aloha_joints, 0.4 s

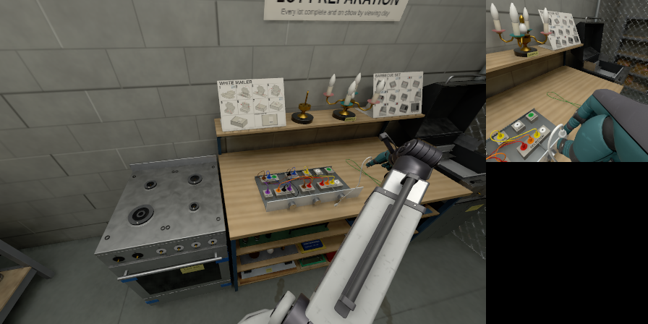R joints 58 114 52 17 -68 26, 456 -481 389, 53 16 -83, 30 -95 0, 0, tips 14 43 122, 15 65 123, 6 34 72, -8 29 65, -17 31 58. Torso joints 692. Base. Camera 35 152 825, 77 -18 -61, -23 -97 0
[1.012, 1.985, 0.052, 0.299, -1.194, 0.462, 0.00, 0.014, 0.043, 0.122, 0.015, 0.065, 0.123, 0.006, 0.034, 0.072, -0.008, 0.029, 0.065, -0.017, 0.031, 0.058, 0.692, 0.000, 0.000, 0.000]

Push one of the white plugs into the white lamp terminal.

[1.017, 1.986, 0.050, 0.305, -1.192, 0.458, 0.00, 0.015, 0.053, 0.119, 0.016, 0.058, 0.122, 0.007, 0.033, 0.072, -0.009, 0.029, 0.064, -0.016, 0.031, 0.059, 0.692, 0.018, -0.013, 0.000]
